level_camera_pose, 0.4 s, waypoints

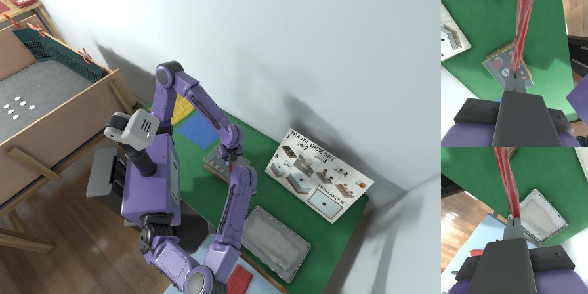R 49 897 310, 0 100 -1, 98 0 21, 2. L 9 897 492, -1 100 0, -98 -1 -21, 2. Base. Camera 1146, -4 84 54, 100 4 0
R512724328500600499598500521002 L502724373499600500402499479002 B500500500

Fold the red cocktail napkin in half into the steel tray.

R512724328500600499598500519000 L502724373499600500402499480002 B500500431
